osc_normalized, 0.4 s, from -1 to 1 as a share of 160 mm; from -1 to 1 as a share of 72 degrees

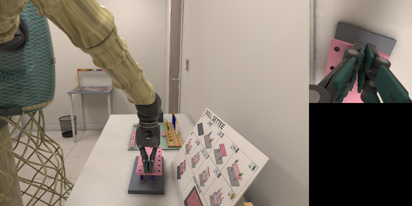R 556 -415 98, 0 0 -100, -96 28 0, 4. Base. Camera 412 -1042 493, 25 94 -25, 97 -25 0

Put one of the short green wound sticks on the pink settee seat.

[-0.001, 0.000, -0.003, 0.000, 0.000, 0.000, 0.97, 0.000, 0.000, 0.000]
